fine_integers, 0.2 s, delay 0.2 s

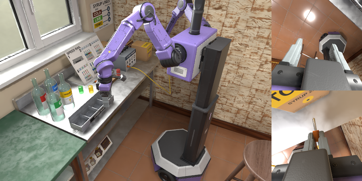R 521 -362 856, 32 -2 -95, -8 -100 -1, 14. L 213 623 1072, 0 0 -100, 56 -83 0, 69. Base. Camera -415 1193 1737, 50 -64 -59, -79 -61 -1
52110,-36191,85591,30902,-1263,5138,1410,21279,62262,107178,30007,9269,13,6900,0,0,0

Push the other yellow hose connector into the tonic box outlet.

54553,-36439,83513,31019,3032,6534,0,21281,62248,107191,30017,9272,14,6900,3,0,-1
